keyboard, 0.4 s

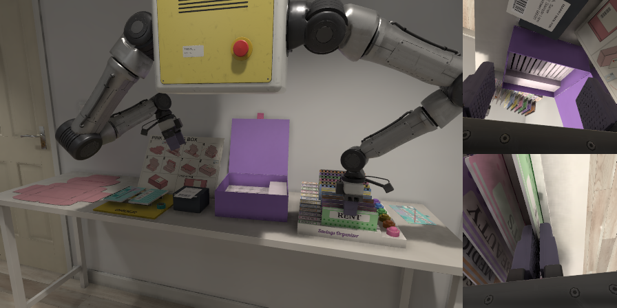R 385 353 821, 0 100 0, -29 0 -96, 5. L -216 176 1071, 38 93 0, 3 -1 100, 94. Base. Camera 1253, 0 20 98, 100 0 0

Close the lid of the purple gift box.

R> r1 z7 L> d58 r32 w53 i6 e1 j5 x48
